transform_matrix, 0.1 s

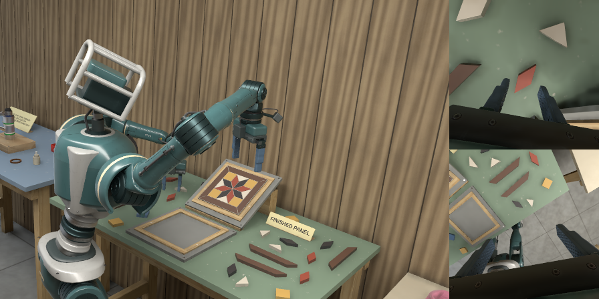R 382 -292 401, 0 0 -100, 0 -100 0, 110. L 453 334 51, 0 0 -100, 84 -54 0, 51. Base. Camera -456 -1486 923, 51 80 -32, 86 -51 8
right matrix: 1.000 -0.001 0.001 0.382 -0.001 -1.000 0.000 -0.292 0.001 0.000 -1.000 0.401; gripper: 0.110
left matrix: 0.542 0.841 -0.004 0.453 0.841 -0.542 0.003 0.334 0.001 -0.005 -1.000 0.051; gripper: 0.051
base: 0.000 0.000 0.000

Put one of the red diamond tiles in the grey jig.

left matrix: 0.542 0.841 -0.002 0.453 0.841 -0.542 0.004 0.334 0.002 -0.004 -1.000 0.047
